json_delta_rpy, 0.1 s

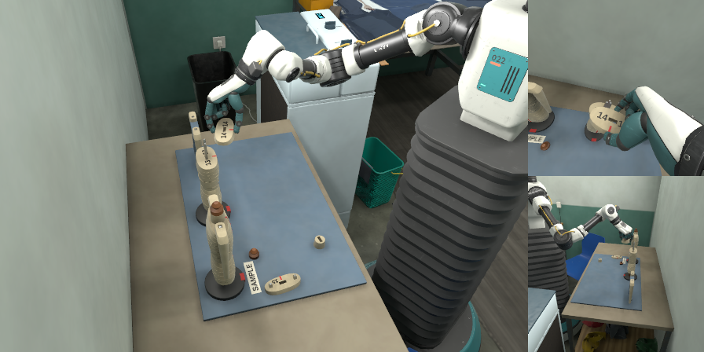R 501 -478 312, 21 21 -96, 69 -72 -1, 29, tips 15 16 124, 14 75 125, 6 45 62, -10 43 56, -22 42 51. Base. Camera 1062 233 979, -52 -52 -68, -71 70 0

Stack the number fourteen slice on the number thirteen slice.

{"arm": {"position": {"x": 10.3, "y": -5.1, "z": 4.0}, "rotation": {"roll": 0.2, "pitch": 0.0, "yaw": 3.3}, "grip": 0.14}}
